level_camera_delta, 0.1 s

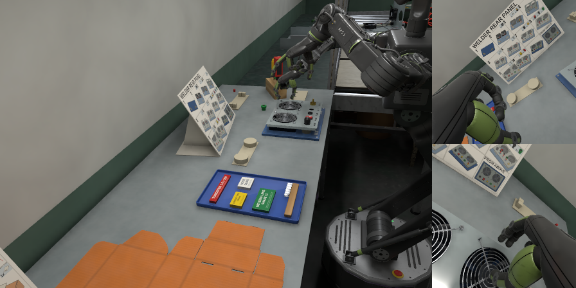R 299 585 1549, -2 100 1, -93 -2 36, 47, tips 14 15 123, 25 77 126, 6 78 126, -10 41 65, -21 39 60. L 264 361 1158, 1 100 0, 93 -1 -36, 61, tips 14 -6 125, 19 -31 88, 4 -132 119, -9 -33 67, -19 -34 62. Base. Camera 690, -3 47 88, 100 7 0

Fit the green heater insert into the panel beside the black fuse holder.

R467500538500500501499t501501501i499500499m500500500r500499501l500500500 L500500500500500500501t500500500i500500500r499500500l501500500 B500500500
